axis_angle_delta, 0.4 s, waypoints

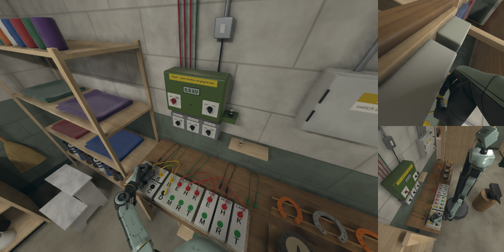R 518 -405 80, -39 -90 -20, 92 -39 -3, 0, tips 22 41 129, 25 67 131, 8 54 76, -13 52 67. Base. Head -62 38. Camera 70 -76 839, 37 -70 -62, -88 -47 0

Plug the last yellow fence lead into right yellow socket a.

position: -0.1 0.2 0.4; rotation: -0.88 -0.47 -0.04 0.9; gripper: 0.5; thumb: 0.0 -0.5 0.0; index: -0.2 0.4 0.0; middle: 0.0 0.0 0.0; ring: 0.0 0.0 0.0
base: 0.0 0.0 0.0
